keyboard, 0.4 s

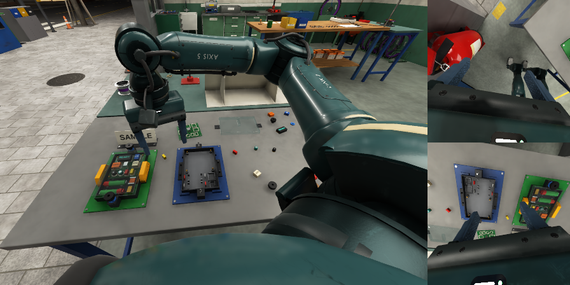R -120 275 282, 0 100 0, -90 0 -45, 81. L -568 242 -16, 0 100 0, 80 0 60, 110. Base. Head -37 44. Camera 479, 0 69 72, 100 0 0

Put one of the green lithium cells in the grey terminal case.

R> d109 w25 e19 x47
